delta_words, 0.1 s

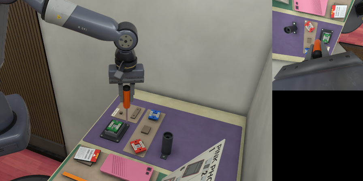R -26 518 694, 0 100 -1, -100 0 -8, 23. Base. Camera 714, 1 57 82, 100 -1 0

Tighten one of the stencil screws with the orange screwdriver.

R left 40 down 11 away 17 ccw 7 close 9
